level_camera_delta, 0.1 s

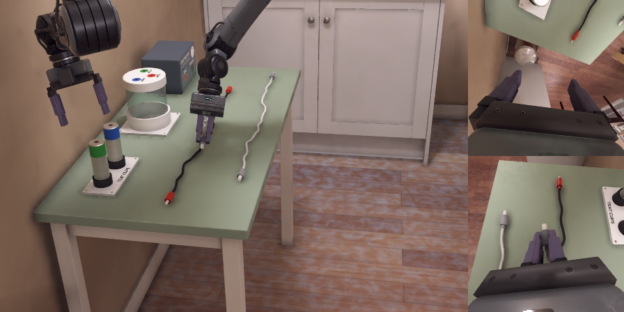R -124 820 1611, -15 74 -66, -98 -17 4, 16. L -382 632 1390, 23 93 -27, 97 -23 5, 94. Base. Camera 1678, -2 48 88, 100 5 0

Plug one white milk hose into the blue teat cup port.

R500454494513490537484 L500500500500500500500 B500500500
